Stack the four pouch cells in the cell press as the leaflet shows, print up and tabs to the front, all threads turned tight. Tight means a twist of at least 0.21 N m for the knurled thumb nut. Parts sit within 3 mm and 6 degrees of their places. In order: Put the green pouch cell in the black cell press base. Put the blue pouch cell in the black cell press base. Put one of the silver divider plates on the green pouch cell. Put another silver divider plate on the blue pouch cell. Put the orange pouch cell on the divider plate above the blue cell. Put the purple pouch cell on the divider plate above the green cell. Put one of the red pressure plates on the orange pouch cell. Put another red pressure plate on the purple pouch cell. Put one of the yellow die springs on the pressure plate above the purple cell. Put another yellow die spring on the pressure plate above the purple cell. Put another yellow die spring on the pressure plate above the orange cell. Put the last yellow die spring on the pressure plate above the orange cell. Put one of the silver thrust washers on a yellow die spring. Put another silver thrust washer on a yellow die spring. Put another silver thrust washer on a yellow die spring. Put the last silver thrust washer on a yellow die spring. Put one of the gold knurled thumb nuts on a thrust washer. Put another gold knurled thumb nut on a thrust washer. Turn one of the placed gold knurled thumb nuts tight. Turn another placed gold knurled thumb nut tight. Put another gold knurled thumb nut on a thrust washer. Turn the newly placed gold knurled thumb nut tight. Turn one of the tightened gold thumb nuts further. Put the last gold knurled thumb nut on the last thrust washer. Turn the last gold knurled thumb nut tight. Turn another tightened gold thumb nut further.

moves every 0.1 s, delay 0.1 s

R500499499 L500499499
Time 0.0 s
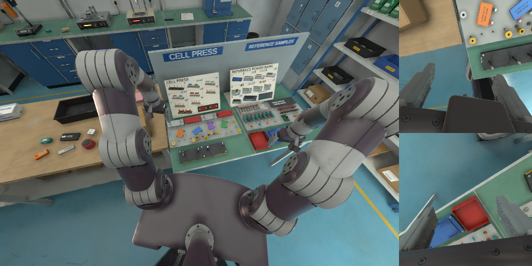C558 R603657323500600500401500517094e578545288 L446648361500600499599500484094e452543310

B503497505
B510490517
B519480533
L503500502 B528471547
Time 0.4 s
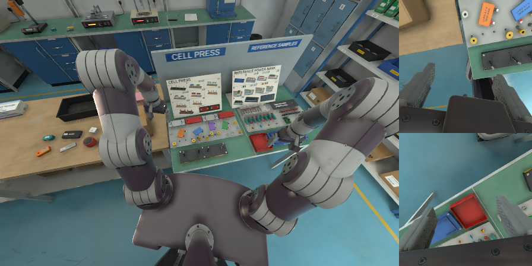C558 R604656324500600500401500517094e579545288 L447648362500600500599500483094e453543312

B535465558
B539462565
B541460569
B540461567
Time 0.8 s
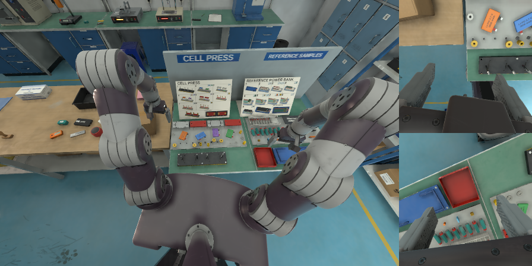C558 R603657324499600500401499517094e576545285 L445648361500600499599500484094e450543311

B536465561
B529471549
B521479536
B511488520
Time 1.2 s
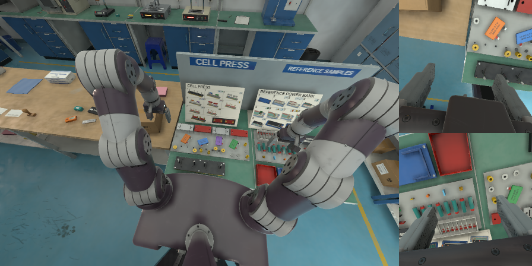C558 R602657323499600499401499517094e576545285 L445648360500600499599500484094e450543309

hold
hold
hold
hold
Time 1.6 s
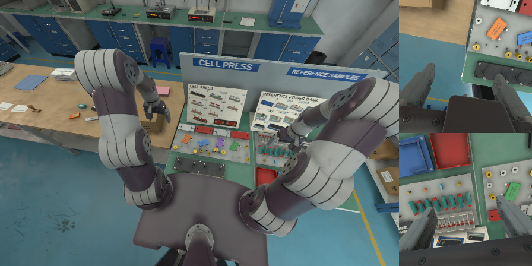C558 R603656323500600500401500517094e578544288 L446648361500600500599500484094e452542310

hold
hold
hold
hold
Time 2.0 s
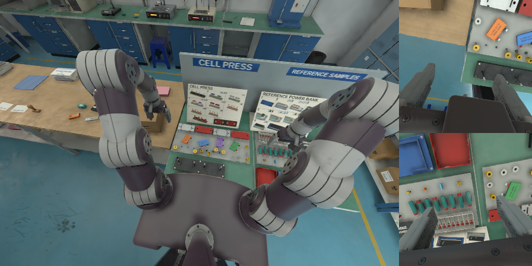C558 R603657323499600499401500517094e578545288 L446649361500600499599500484094e452543310

hold
hold
R500501500 L500499500
R500503500e500504501 Le500502498
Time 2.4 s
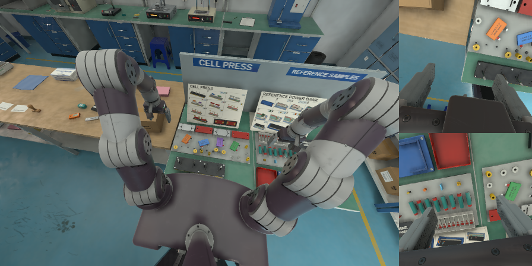C558 R603657324500600500401500517094e578545288 L446648361500600499599500484094e452543311

R500507499e500508500 Le501505495
R499511498e500512499 L500498498e501508493
R499513498e500515500 Le501509492
R500516499e500518500 Le501511492
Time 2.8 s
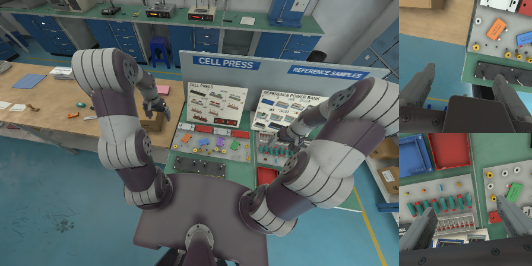C558 R603657323499600500401500517094e578544288 L446644361500600499599500484094e452541309

R500518500e500519500 Le501513491
R500518499e500519500 Le501514491
R500517499e500518500 Le501514492
R500516499e500517500 L499500498e501513493
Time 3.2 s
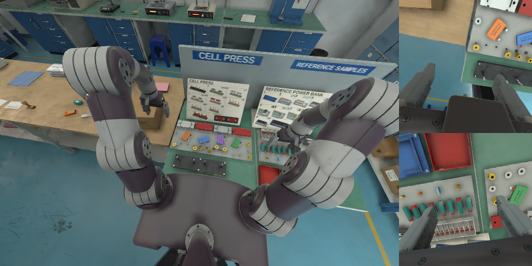C558 R603657323500600500401500517094e578544288 L446636361500600500599500484094e453538304

R499513499e500515500 Le501511495
R499510499e500511500 Le501509496
R500507499e500508500 L500500499
R500503499
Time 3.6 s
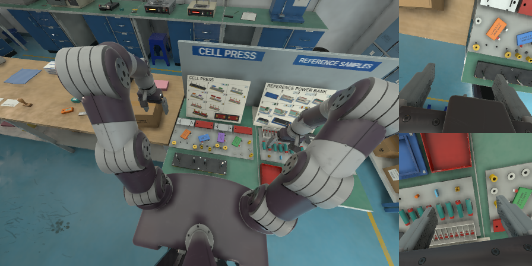C558 R603657324500600500401500517094e578544288 L446630361500600500599500484094e453536302

hold
hold
hold
hold
R490508506500502500464 L491510490500497500500
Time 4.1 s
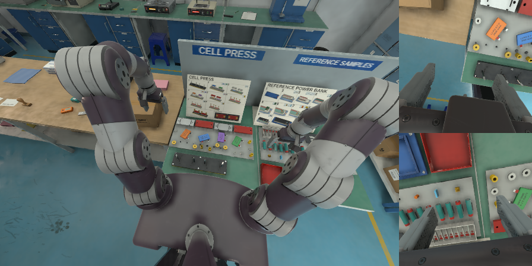C558 R603657324500600500401500517094e578545288 L446630361500600499599500484094e453537301

R480517514500504500500 L482521480500494500500
R471525521500507500500 L474530473500490500500
R465531526501510500500 L469536467501486500500
R462534529501512500500 L467539464501483500500
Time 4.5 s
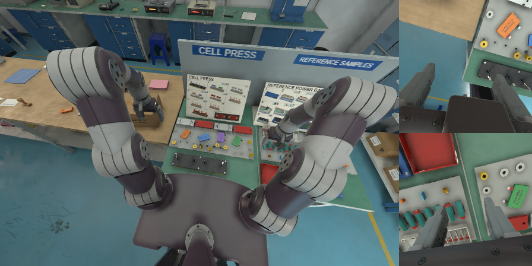C558 R594665331500600499403500525058e576549295 L437640352500600499600500495094e450537300

R460534529501513500500 L466539463500482501500
R460535529501514500500 L467538463500484501500
R461535529501514500500 L470535466500487501500
R463533528502512501500 L477527473500490501500
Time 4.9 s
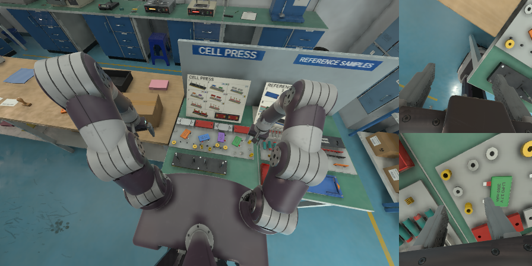C558 R577681344500600499410501544058e569561310 L423657336501600500598499520094e442540301

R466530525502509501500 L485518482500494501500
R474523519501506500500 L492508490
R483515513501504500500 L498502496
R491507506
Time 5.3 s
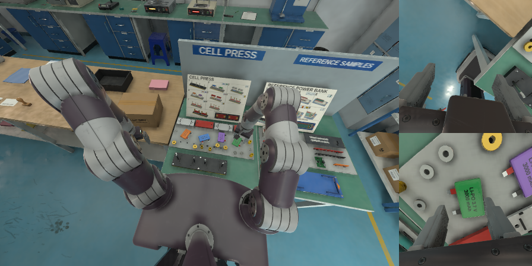C558 R564692353501600499416501554058e561573320 L418664330500600500596500527094e435544302

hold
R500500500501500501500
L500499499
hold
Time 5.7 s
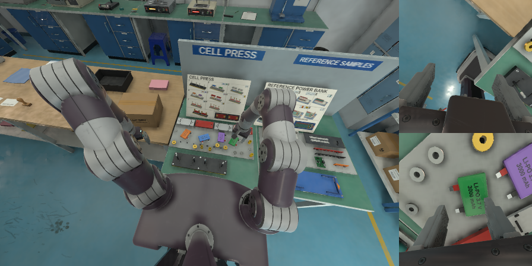C558 R563694354500600500417500555058e559575321 L418664330500600500596500527094e435544303

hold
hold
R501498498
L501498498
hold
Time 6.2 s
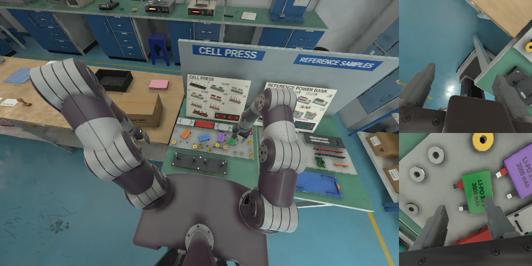C558 R563693354500600500417500555058e559575321 L418664330500600500596500527094e435544303

hold
hold
R493499501
R486500502500499500500
R485500503
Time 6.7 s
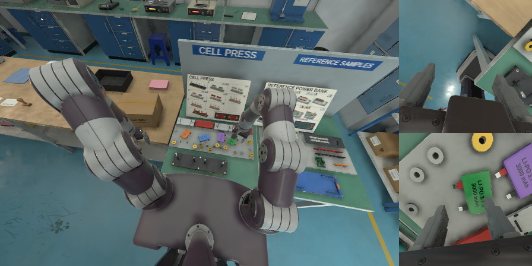C558 R562693355500600500417500555058e559575321 L418664330500600500596500527094e435544303

R488499502500499500500
R493499500
hold
hold
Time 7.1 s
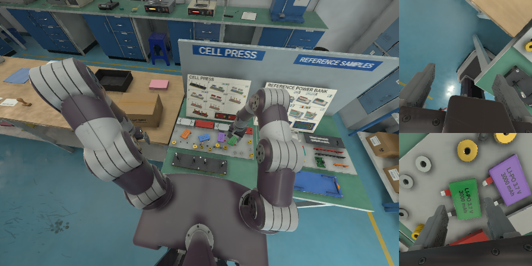C558 R557694356500600500416500554058e555576321 L418664330500600500596500527094e435544302

hold
R500505499
R499511499
R500514499501499500500
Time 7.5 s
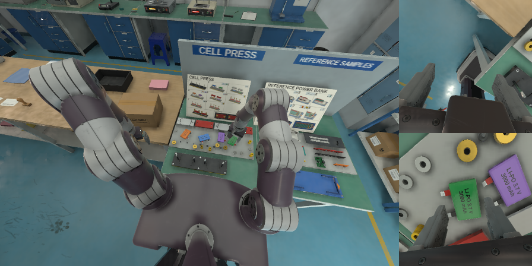C558 R556695356500600500416500554058e555576322 L418664330500600500596500527094e435544303

R501514500
R501510499
R500505499
R500502499
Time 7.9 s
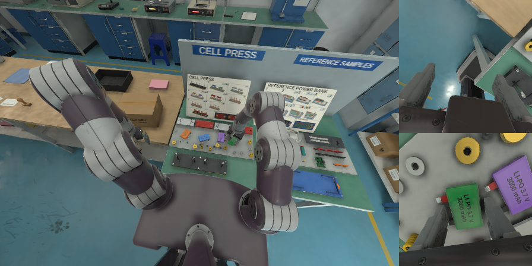C558 R556700356500600500415500553058e555581324 L418664330500600500596500527094e435544302

hold
hold
R501499499500500500485
hold
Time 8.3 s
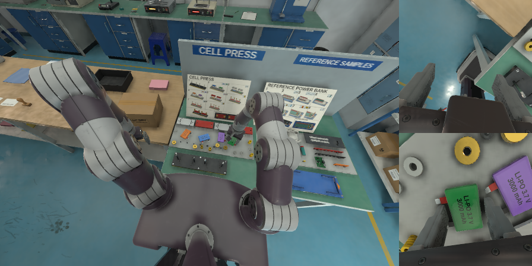C558 R556701356500600500415500553058e555582324 L418664330500600500596500527094e435544303

hold
R500500499500500500496
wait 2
R500494499
R500488499
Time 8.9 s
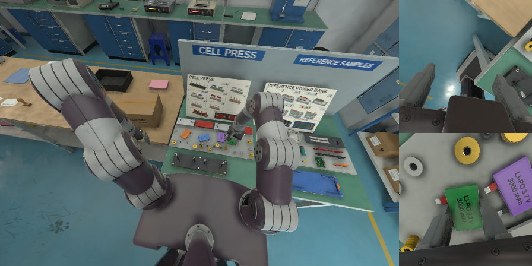C558 R556701356500600500415500553045e555582324 L418664330500600500596500527094e435544303

R501483499
R498479497500502500500
R485477491500509500500
R470479484500518499500
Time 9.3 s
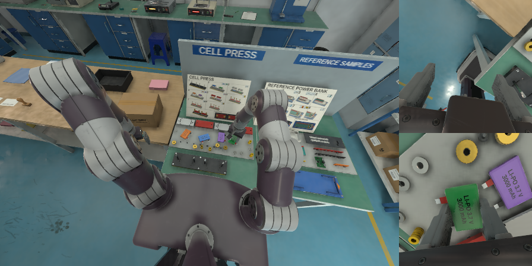C558 R556694356500600501416500554045e555576321 L418664330500600500596500527094e435544302

R460485478499530498500
R454491474499539498500
R454497470498543498500
R458500466498544499500
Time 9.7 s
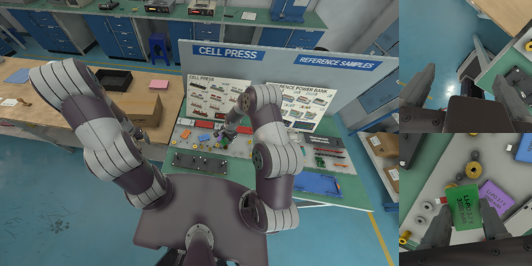C558 R540688347504600499446502584045e542568316 L418664330500600500596500527094e435544303

R465505457498543499500
R472510449498539499500
R481513448498526500500
R488513452499513501500
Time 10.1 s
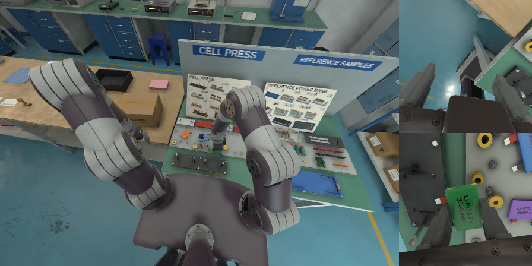C558 R524690330505600494506505600045e530567311 L418664330500600500596500527094e435544303

R494511463
R497508473499501500500
R499504485
hold
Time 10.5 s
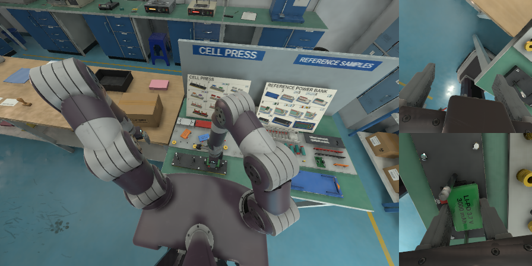C558 R521695314504600493517506598045e523569308 L418664330500600500596500527094e435544303

hold
hold
R502502498
R504505498
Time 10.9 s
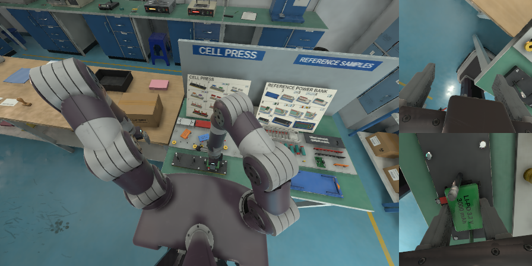C558 R520695312504600492517507598045e523569308 L418664330500600500596500527094e435544303

R504506498
R502505499
R499502499
R498500500500500501500
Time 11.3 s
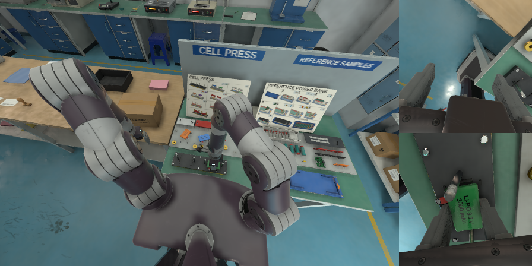C558 R521698312504600492517507598045e523572309 L418664330500600500596500527094e435544303

R500500500500500503500
R501501501501500505500e509502498
R501502500504500503500 L501499499
R501502499507500500500
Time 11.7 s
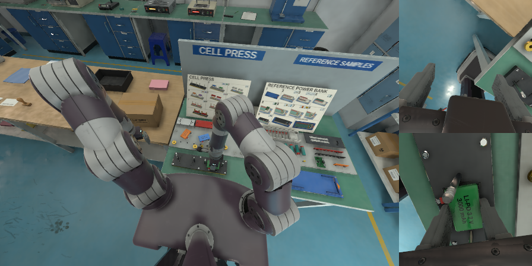C558 R521698312500600493517507598045e525572309 L418664330500600500596500527094e435544303

R501501498505500500500
hold
hold
hold
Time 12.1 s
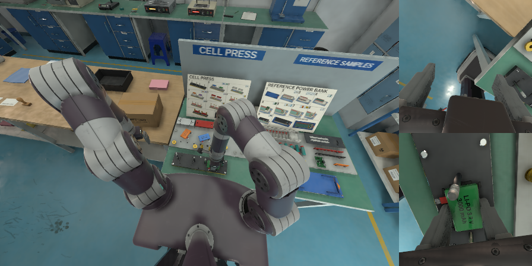C558 R521699313500600500517500599045e526572305 L418664330500600500596500527094e436544303

R500501500500500500512
hold
hold
hold
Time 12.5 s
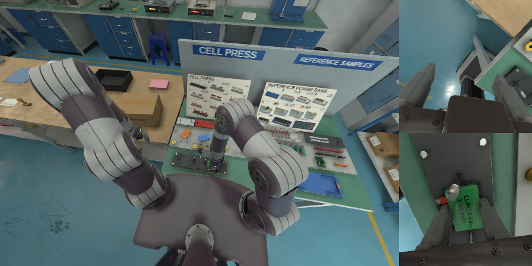C558 R521699313500600500517500599045e525572305 L418664330500600500596500527094e435544303

R501500499
hold
hold
hold
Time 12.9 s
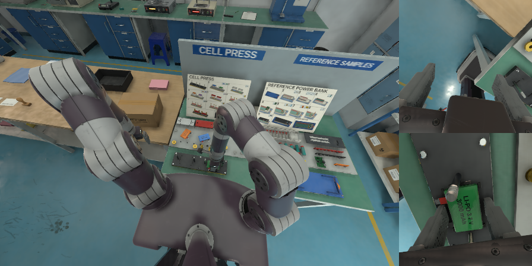C558 R521699312500600499517501599057e525572305 L418664330500600500596500527094e435544303

R500491499
R500481499
R501473499
R501469499
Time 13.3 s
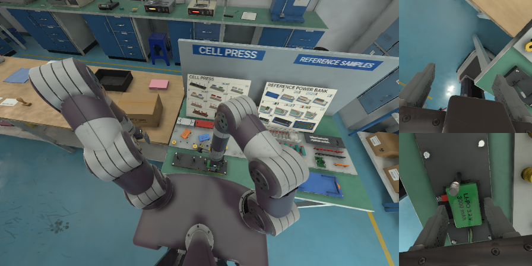C558 R521695313500600500517500599057e525568305 L418664330500600500596500527094e435544303

R501474499
R501483498
R501488498
R501488498
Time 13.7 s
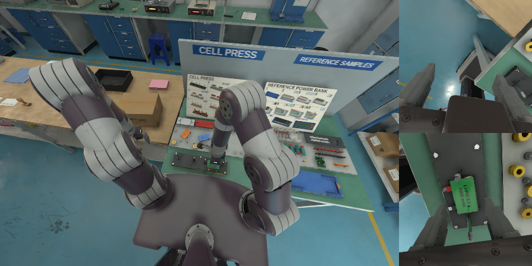C558 R521684313500600500517500599057e525557305 L418664330500600500596500527094e435544303

R501488498
R499487505500499500500
R495486522500496499500
R491491539500492498500
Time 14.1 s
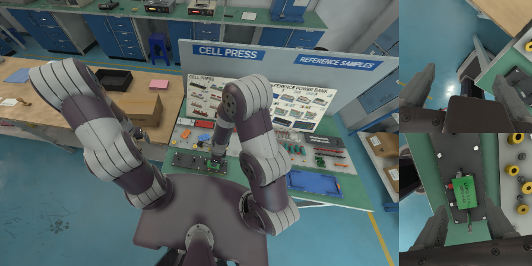C558 R520678314498600500516500599057e527552303 L418664330500600500596500527094e435544303

R488503551500487498500
R485514556500483500500
R485521557501482501500
R486524555501482501500
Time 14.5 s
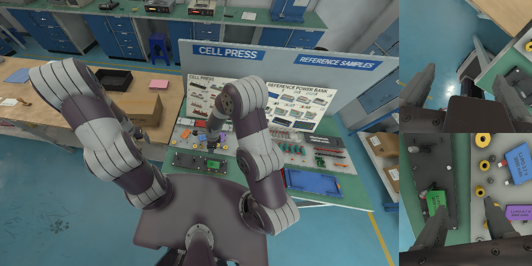C558 R515679334501600499498501600057e526558309 L418664330500600500596500527094e435544303

R487525550501483500500
R488522543502487500500
R491517531502492501500
R494511520502495501500
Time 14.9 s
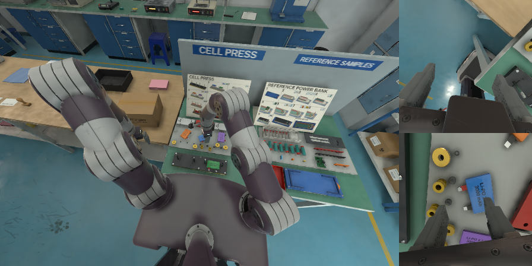C558 R509690356501600499474502597057e524576319 L418664330500600500596500527094e436544302

hold
R500500501
R500499499
hold
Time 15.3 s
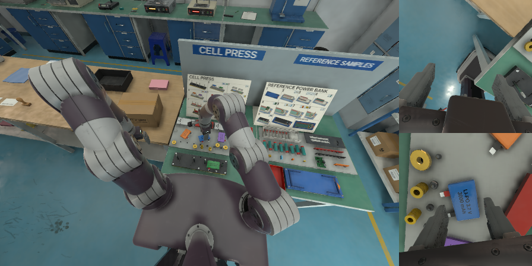C558 R507693362500600500470500595057e524581321 L418664330500600500596500527094e436544302

R501502499
R502508499
R503512499
R502514498
